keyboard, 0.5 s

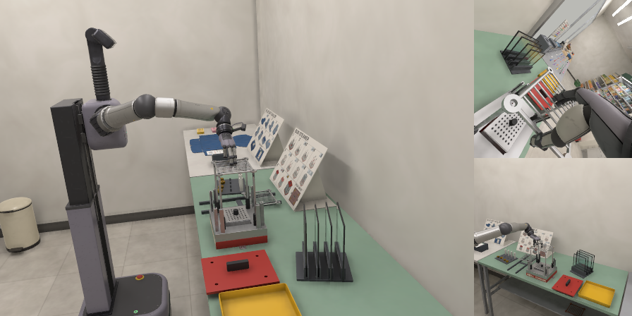R -48 453 1415, -1 99 -12, 16 -12 -98, 66, tips 13 2 105, 20 80 105, 5 80 105, -9 36 46. Base. Camera 1503, -2 29 96, 100 6 0

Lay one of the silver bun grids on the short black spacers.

> f8 x15
